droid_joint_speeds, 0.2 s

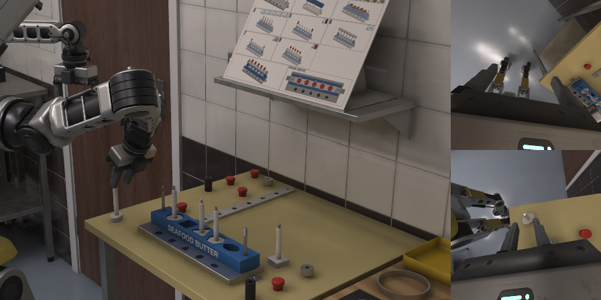R joints 28 119 -46 141 -55 40 -57, 266 -270 117, 18 49 -85, 94 -35 0, 30. L joints 118 5 -96 82 -62 90 -104, 401 -48 248, 0 0 -100, 0 -100 0, 110. Torso joints 434. Base. Camera -1106 -1205 757, 86 40 -32, 43 -90 0

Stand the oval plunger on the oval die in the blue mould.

[-0.55, -0.22, 0.26, 0.01, -0.42, -0.31, 0.33, 0.73, -0.01, -0.01, 0.00, -0.02, 0.00, 0.00, -0.01, 0.00, 0.000, 0.000, 0.000, 0.00]
